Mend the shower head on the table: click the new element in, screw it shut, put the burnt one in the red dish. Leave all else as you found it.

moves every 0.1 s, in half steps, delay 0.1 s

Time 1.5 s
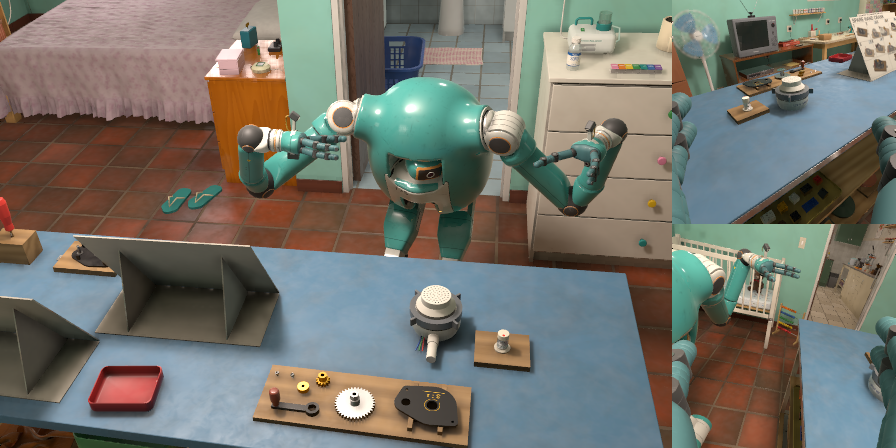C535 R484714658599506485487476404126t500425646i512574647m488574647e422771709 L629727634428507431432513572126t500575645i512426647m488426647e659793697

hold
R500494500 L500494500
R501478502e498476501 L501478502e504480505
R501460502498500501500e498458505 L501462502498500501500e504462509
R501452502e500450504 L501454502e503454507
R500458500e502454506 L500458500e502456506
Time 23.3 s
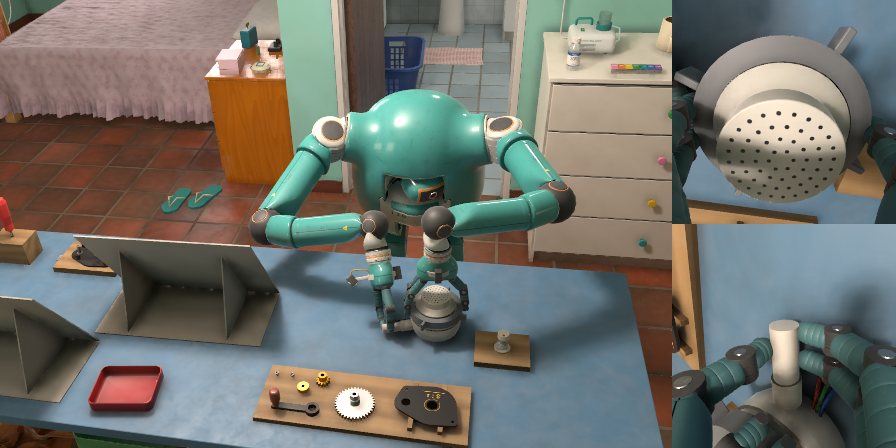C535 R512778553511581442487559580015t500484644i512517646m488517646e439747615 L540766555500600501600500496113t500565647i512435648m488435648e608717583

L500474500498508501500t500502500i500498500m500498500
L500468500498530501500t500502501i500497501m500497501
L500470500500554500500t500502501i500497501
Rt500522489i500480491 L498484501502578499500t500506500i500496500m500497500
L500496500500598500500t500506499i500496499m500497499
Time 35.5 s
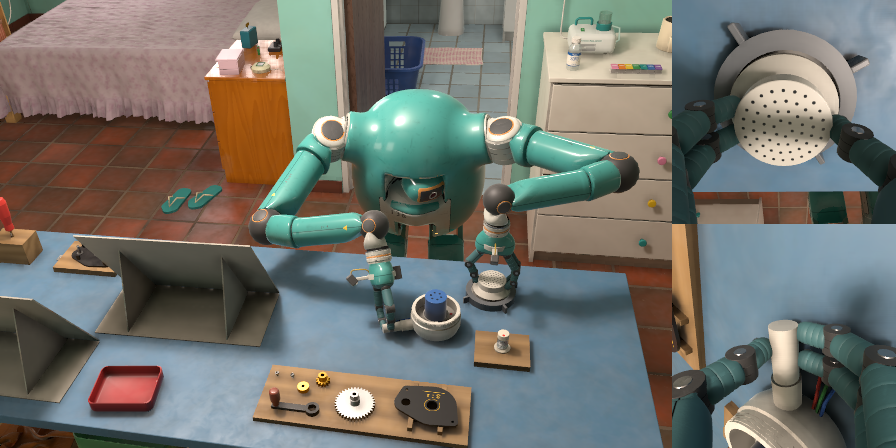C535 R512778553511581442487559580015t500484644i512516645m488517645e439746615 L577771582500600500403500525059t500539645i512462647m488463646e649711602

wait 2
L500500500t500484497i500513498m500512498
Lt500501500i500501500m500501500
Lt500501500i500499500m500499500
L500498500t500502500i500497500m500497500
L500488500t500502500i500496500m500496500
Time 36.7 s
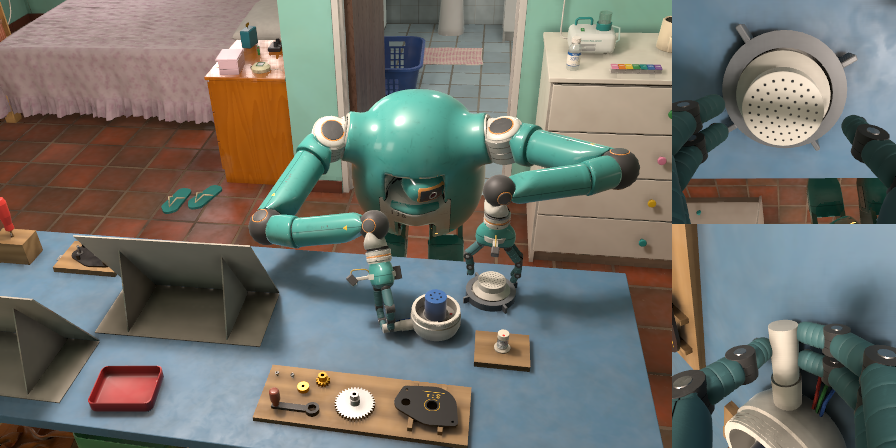C535 R512778553511581442487559580015t500484644i512516645m488517645e439746615 L576763582500600499403500524090t500555645i512447647m488447647e648708602

L403464481457514521500
L409476461449516522500e465496474
L424480439444516522500
L434478424442516523500
L432480414445514519500
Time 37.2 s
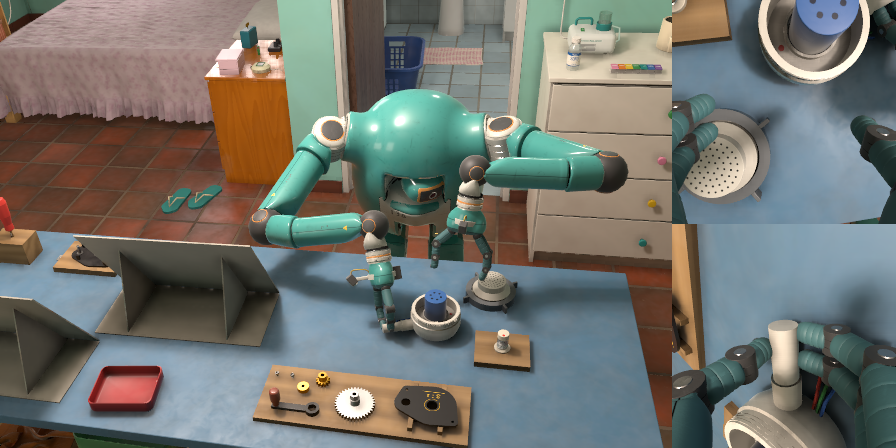C535 R512778553511581442487559580015t500484644i512516645m488517645e439746615 L553754573481590461407496537099t500559645i512443647m488442647e639707596

L429484415451512517500
L452492444470508511500
hold
L501500497
hold
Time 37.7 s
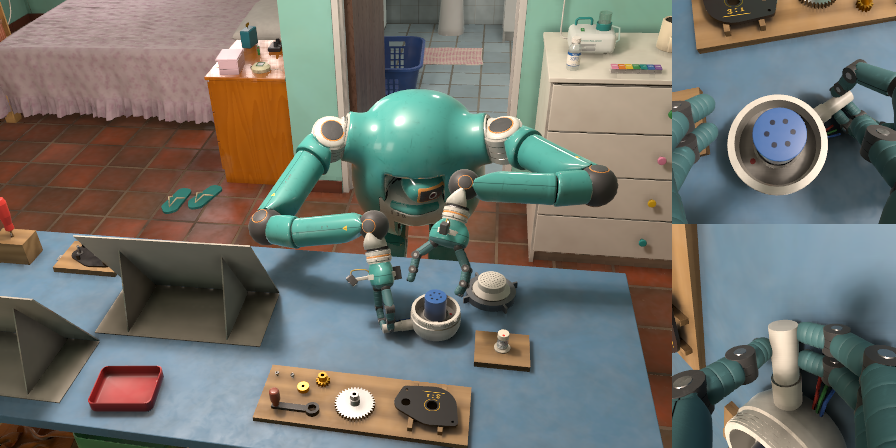C535 R512778553511581442487559580015t500484644i512516645m488517645e439746615 L540750557467570437411500546099t500559645i512443647m488442647e634713592

hold
hold
L503524497t500488500i500508500m500508500
L503546497t500484500i500511500m500512500
L501552497t500487500i500511500m500512500
L500542500t500495500i500511500m500512500e500518500
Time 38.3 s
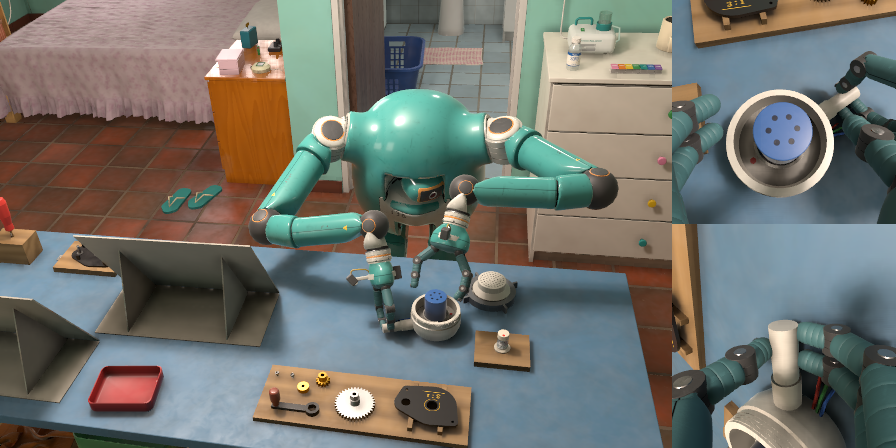C535 R512778553511581442487559580015t500484644i512516645m488517645e439746615 L540753556467570437411500546089t500553645i512446647m488446647e634716592

L501528502i500512500m500512500
L500516500498500501500t500498500i500512500m500512500
L500510500t500494500i500512500m500512500
Lt500491500i500505500m500505500
Lt500488500i500505500m500505500
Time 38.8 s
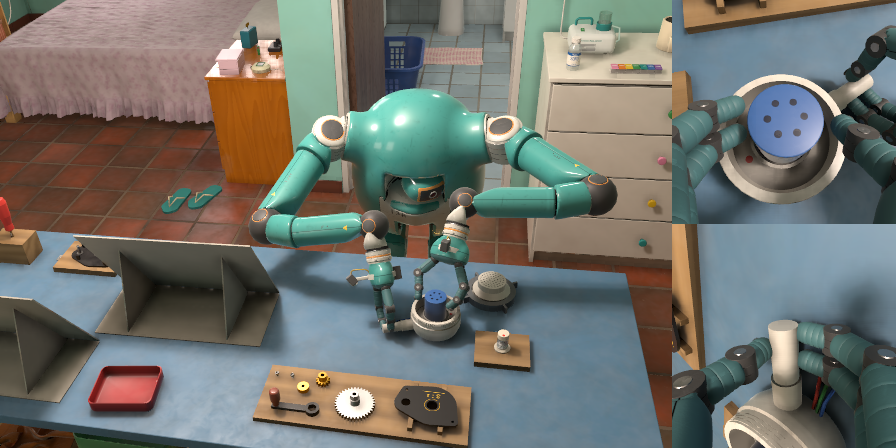C535 R512778553511581442487559580015t500484644i512516645m488517645e439746615 L540762556467569436411500546059t500542645i512466647m488466647e634719592

Lt500499500i500502500m500501500
Lt500494499i500509499m500509499
Lt500485496i500516496m500516496
L500500500t500473491i500522493m500523493
hold
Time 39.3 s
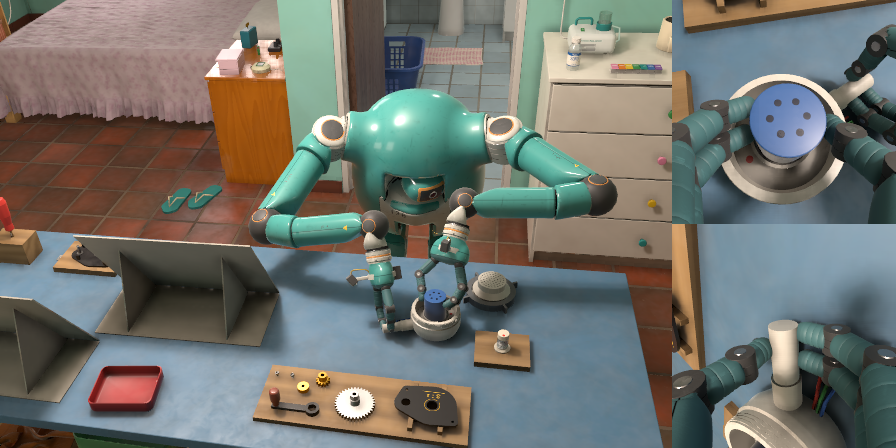C535 R512778553511581442487559580015t500484644i512516645m488517645e439746615 L540762556467569436411500546044t500533645i512473646m488472646e634719592

L500494500t500474492i500519494m500522494
L500486500t500477493i500518495m500521494
L500472500t500478494m500520495
L500460500t500479494i500517495m500519495
L500450500i500516496m500518495
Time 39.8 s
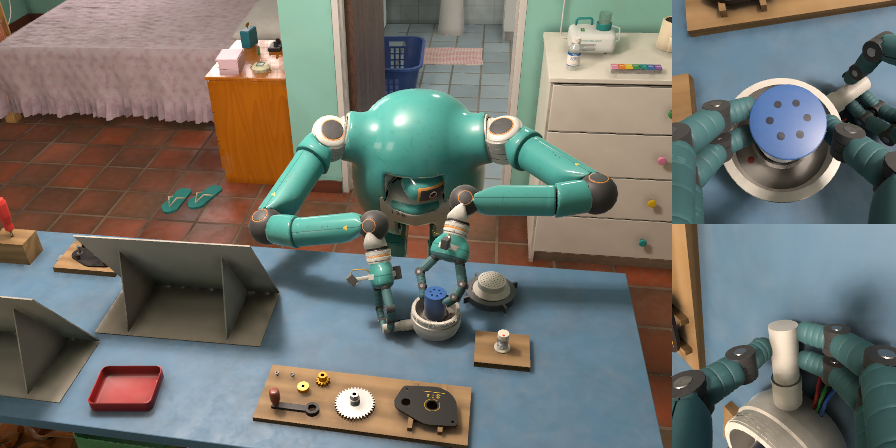C535 R512778553511581442487559580015t500484644i512516645m488517645e439746615 L540759556467569436411500546042t500532645i512474646m488473646e634718592

L500448500t500480495
L500454500t500481495i500515496
L504460494500498500500m500517495
L530458469502492499500t500481495i500514496
L559454444506484498500
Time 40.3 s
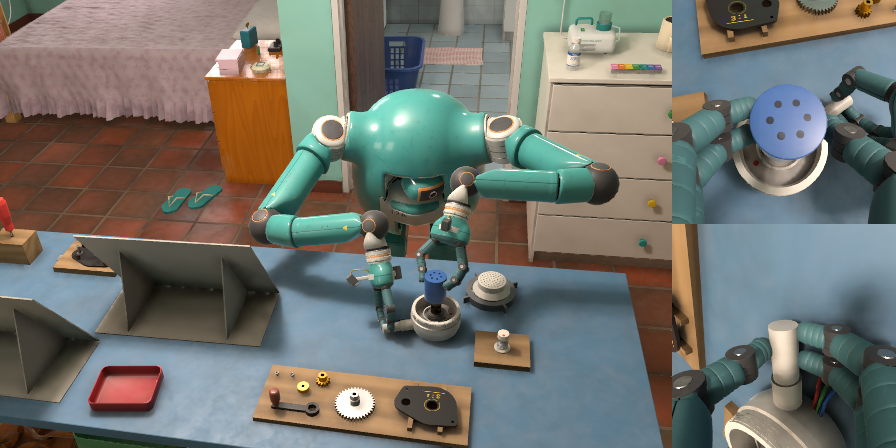C535 R512778553511581442487559580015t500484644i512516645m488517645e439746615 L540746556467569436411500546042t500533645i512474646m488473646e634711592

L577462425506480498500e534472524
L581478419504478498500t500482496m500516496e530480524
L578494414501478497500
L572508410501478497500
L562530408499482498500
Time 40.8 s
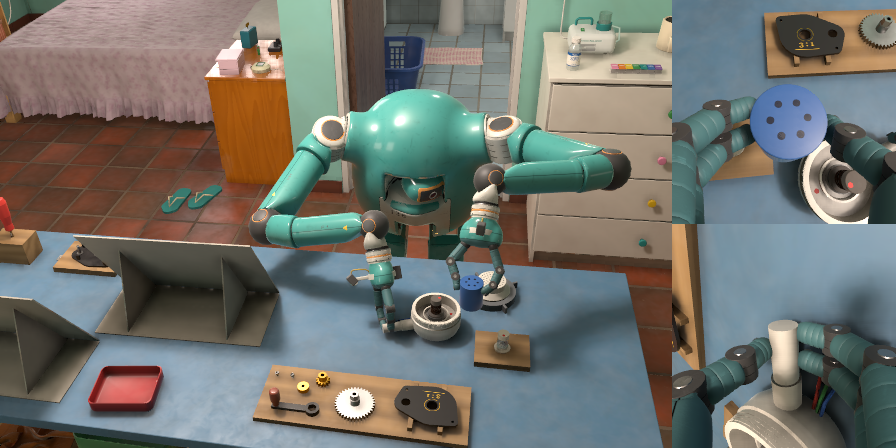C535 R512778553511581442487559580015t500484644i512516645m488517645e439746615 L560739537480572434404500529042t500533645i512474646m488473646e642706598

L554546407496484500500
L541560408496488500500
L532570412494490502500
L526580419494492502500t500482496i500513497m500515496
L523586431494494501500
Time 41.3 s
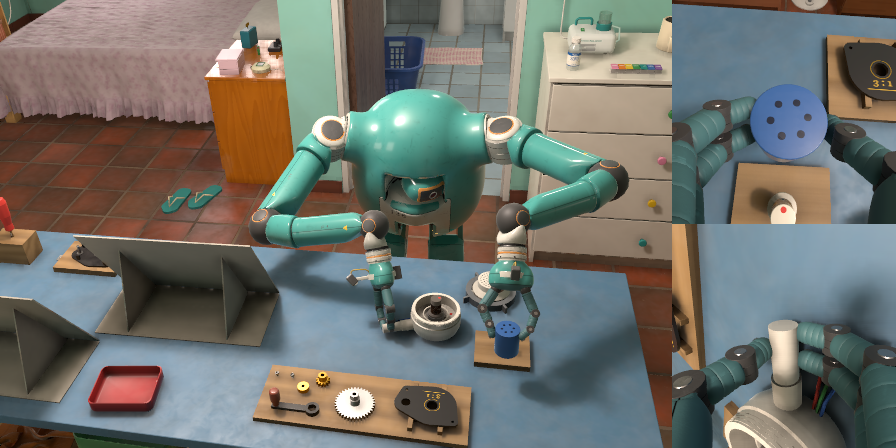C535 R512778553511581442487559580015t500484644i512516645m488517645e439746615 L573749515489572431401500517042t500533645i512474646m488473646e641714596

L511572460
L502552488e494520496
L498534501t500483496i500512497
L499524503t500484496
L498514501m500514497
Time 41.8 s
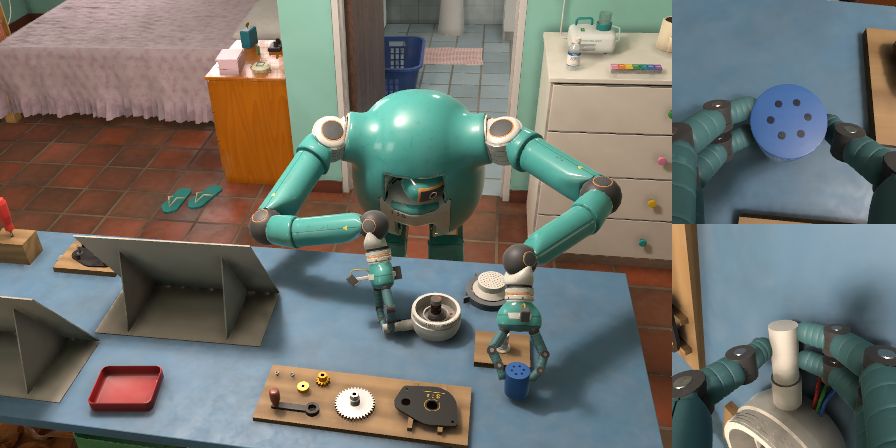C535 R512778553511581442487559580015t500484644i512516645m488517645e439747615 L577768503491569429401500513042t500533645i512474646m488473646e638722594

L498510501
hold
hold
hold
L500502500t500488498i500509498m500510498
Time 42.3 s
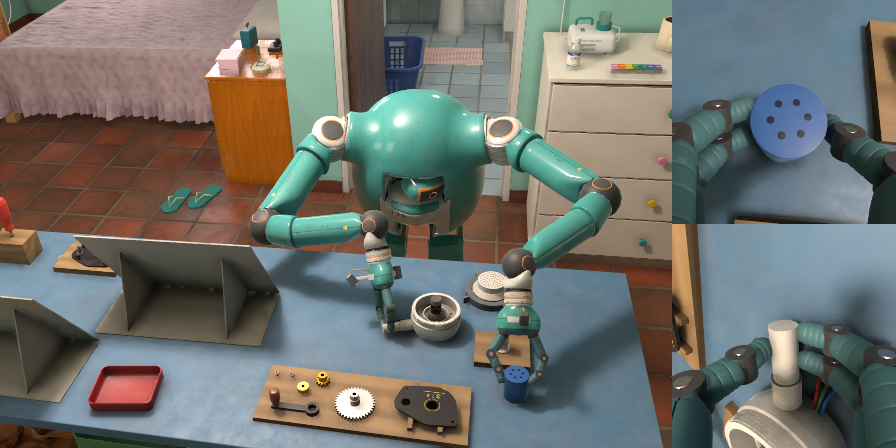C535 R512778553511581442487559580015t500484644i512516645m488517645e439746615 L577770503491569429401500513043t500533645i512474646m488473647e638723594

Lt500496499i500503499m500504499
Lt500501500i500499500m500499500
L500500500t500502500i500498500m500498500
Lt500503500i500497500m500497500
L500494500t500504500i500496500m500496500
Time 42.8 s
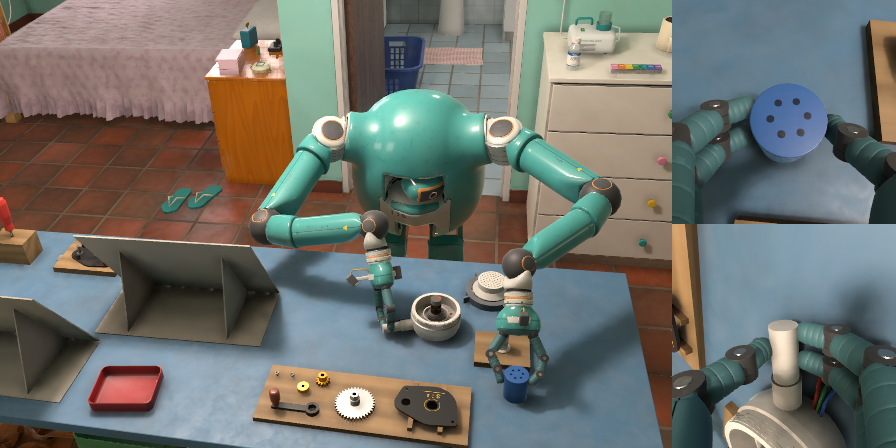C535 R512778553511581442487559580015t500484644i512516645m488517645e439746615 L577770503491569429401500513047t500536645i512472647m488471647e638723594

L500480500t500511500i500485500m500486500
L500464500t500511500i500484500m500485500
L500450500t500506500m500489500
L495442504t500502500
L473440533502506499500
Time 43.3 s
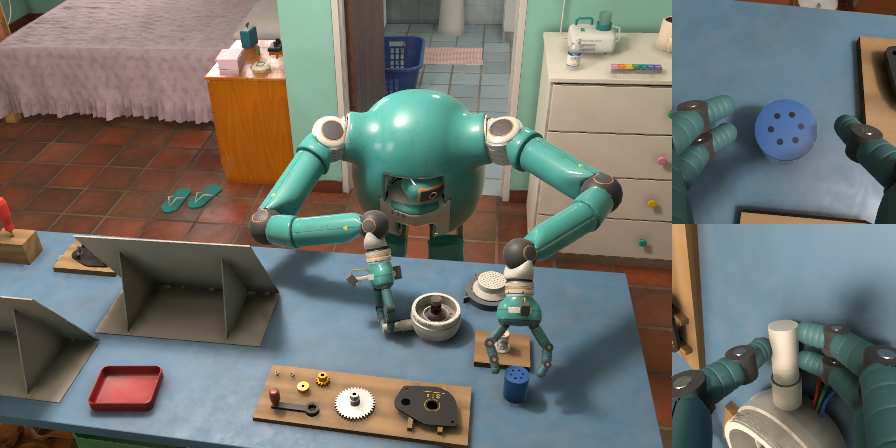C535 R512778553511581442487559580015t500484644i512516645m488517645e439746615 L577764503491569429401500513072t500546645i512457647m488457647e638720594

L448446566502514499500
L432456586502520499500
L429468594502522499500
L428480596503520501500e501480502
L429486598501520502500
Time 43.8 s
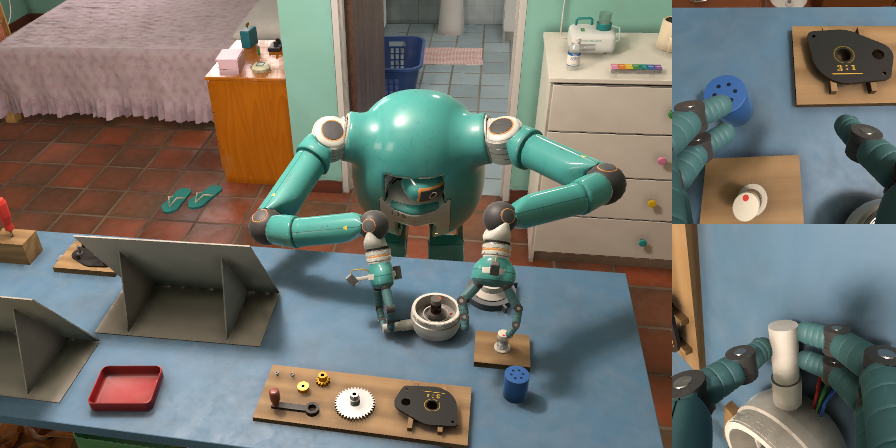C535 R512778553511581442487559580015t500484644i512516645m488517645e439746615 L561750523481570431404501528074t500546645i512455647m488455647e640714595

L431492602500520500500
L434502605500518500500
L437510606498516501500
L443514599498516501500
L466512563
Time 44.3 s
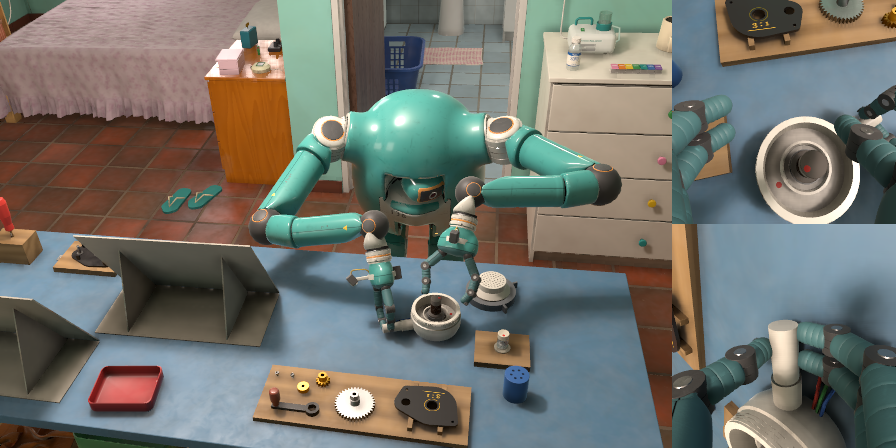C535 R512778553511581442487559580015t500484644i512516645m488517645e439746615 L543750550469569435410501543074t500546645i512455647m488455647e636713593

L490506522
hold
hold
L501520502t500495500i500504500m500504500
L500540504503502501500t500488500i500512500m500512500e503516501
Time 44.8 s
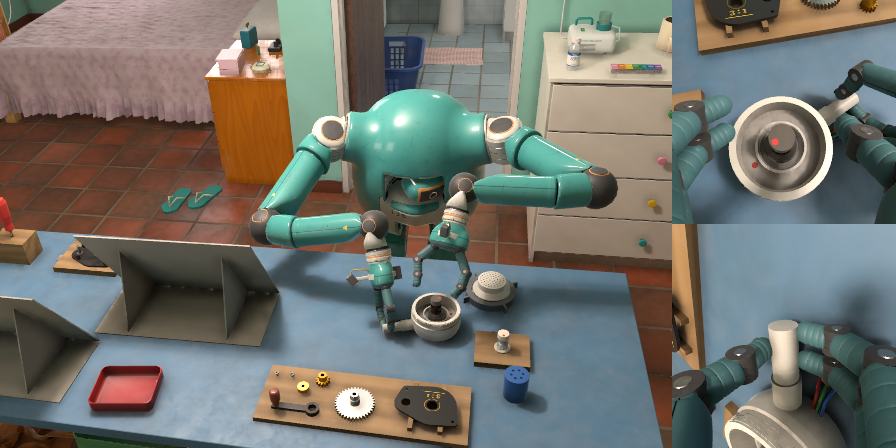C535 R512778553511581442487559580015t500484644i512516645m488517645e439746615 L540751556467569435411500546074t500546645i512455647m488455647e634714592

L500550504t500488500i500512500e503520501
L501546502t500489500i500512500m500511500
L501534502t500493499i500505499m500505499
L501520502t500498500i500503500m500503500
Lt500493499i500506499m500506499
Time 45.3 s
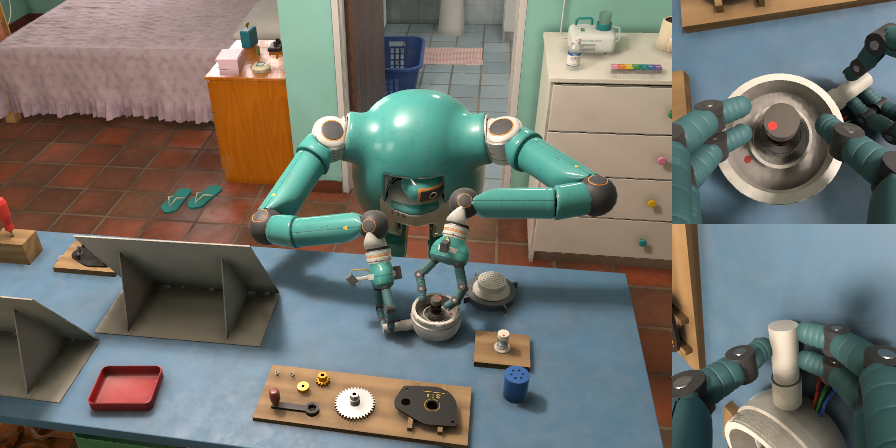C535 R512778553511581442487559580015t500484644i512516645m488517645e439746615 L540762556466570436411500546045t500531645i512469646m488469647e634720592

Rt500523489i500481492m500480491 L500502500t500484496i500513497m500513497
Lt500497500i500503500m500503500
Lt500506501i500496501m500496501
hold
Lt500505501i500496501
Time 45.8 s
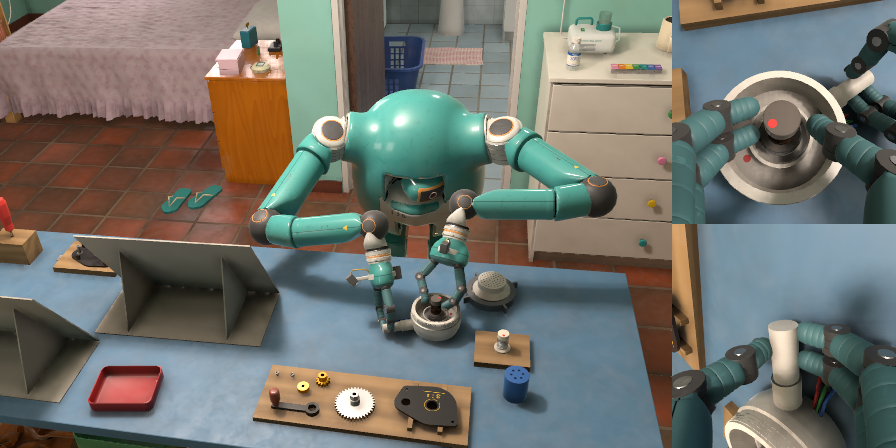C535 R512778553511581442487559580015t500484644i512516645m488517645e439746615 L540763556466570437411500546037t500527645i512473646m488473646e634720592

Lt500496500i500504500m500504500
Lt500489500i500512500m500512500
Lt500489500i500512500m500512500
Lt500489500i500512500m500512500
Lt500498499i500502499m500503499
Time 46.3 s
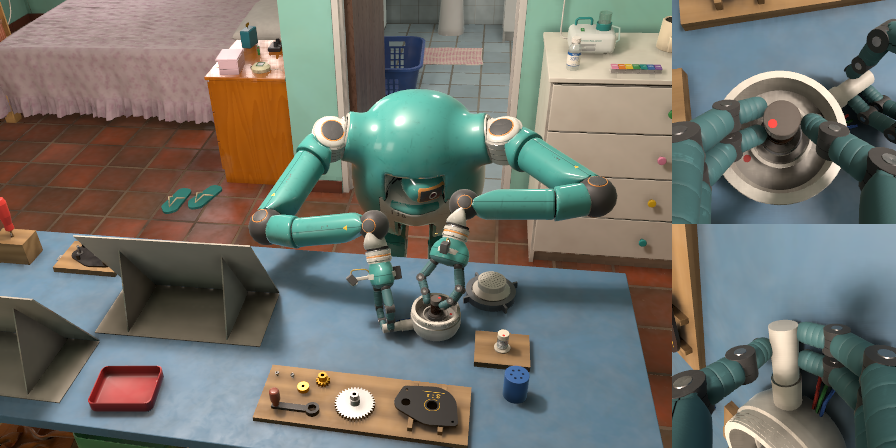C535 R512778553511581442487559580015t500484644i512516645m488517645e439746615 L540763556466570437411500546024t500521645i512480647m488480647e634720592

L500500500t500490496i500507497m500508497
Lt500480490i500515493m500516493
Lt500475487i500519492m500520491
hold
L500496500t500475488i500520492m500521491
L500490500
L500484500
L501482502
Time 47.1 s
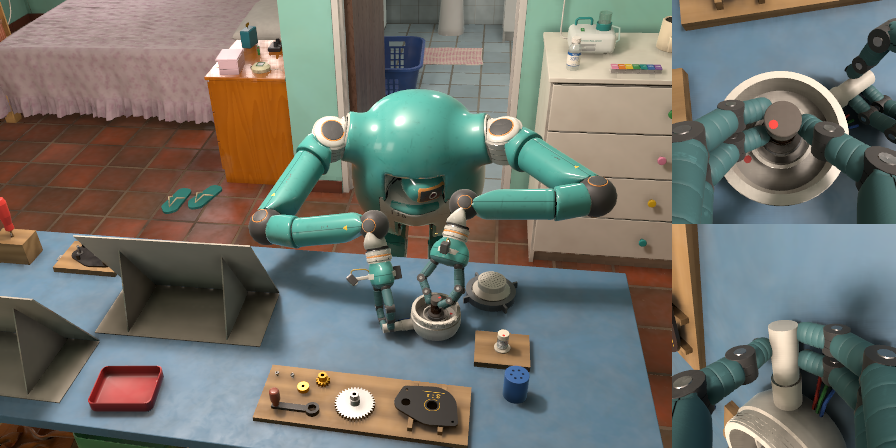C535 R512778553511581442487559580015t500484644i512516645m488517645e439746615 L540762556467570437411500546017t500517644i512484646m488483646e634720592

L500490500
L500496500
hold
hold
L500484500
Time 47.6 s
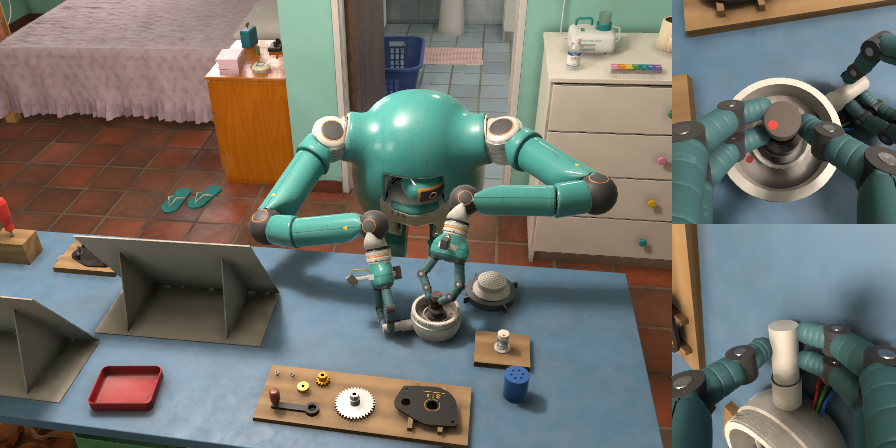C535 R512778553511581442487559580015t500484644i512516645m488517645e439746615 L540760556466570437411500546017t500517644i512484646m488483646e634719592

L500468500
L500458500
L508458499502498499500
L545456489513490494500
L585458481523482492500
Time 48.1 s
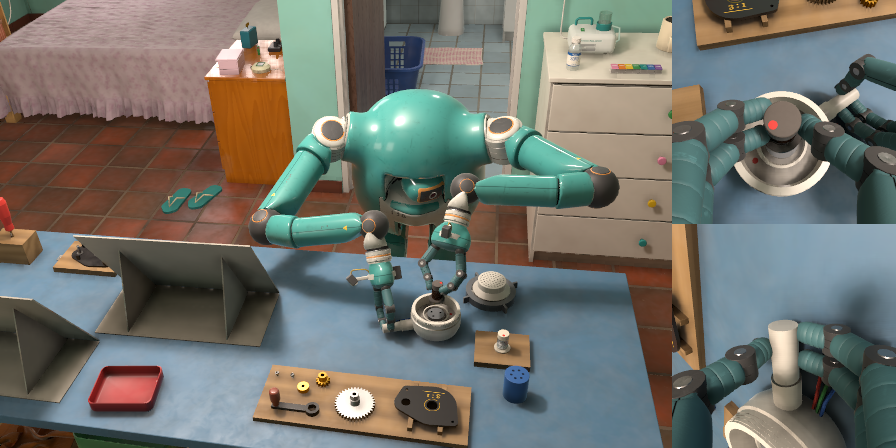C535 R512778553511581442487559580015t500484644i512516645m488517645e439746615 L542751556468571437411500545017t500517644i512484646m488483646e635714592

L609466475528478490500e555456542
L615484470526474489500e550464544
L613500458518472490500
L609518449508474492500
L604524438494474496500
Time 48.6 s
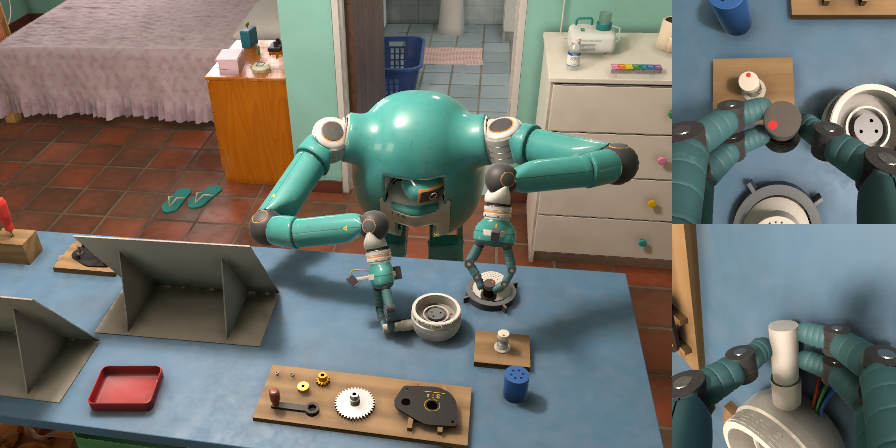C535 R512778553511581442487559580015t500484644i512516645m488517645e439747614 L571746548487584448403500524017t500517644i512484646m488483646e648705602

L597538432484476498500
L586546426477478501500
L580554424473478503500
L574564429473482503500
L564568437476486504500e511526510
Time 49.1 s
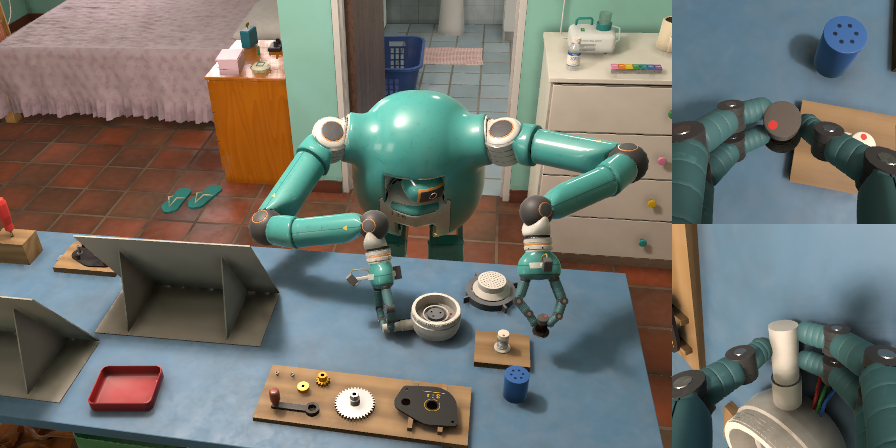C535 R512778553511581442487559580015t500484644i512516645m488517645e439747614 L594756530498576435400502505017t500517644i512484646m488483646e657710610

L538560462484490503500
L512546486
L498534501
L498522501
L498516501
